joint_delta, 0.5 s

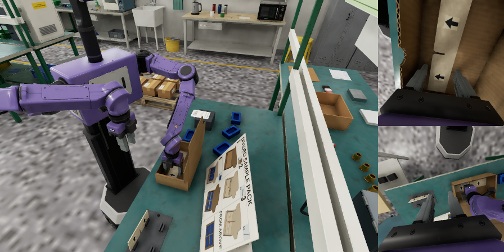R joints 137 46 57 121 -34 -93 76, 404 -153 296, 0 0 -100, -26 97 0, 35. L joints 90 11 59 85 -68 -69 23, 470 10 19, 0 0 -100, 94 35 0, 64. Torso joints 798. Base. Camera 916 -433 820, -48 61 -63, 79 61 0

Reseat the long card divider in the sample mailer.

R499499500499500500499500 L494497497494495506496500 B500500500
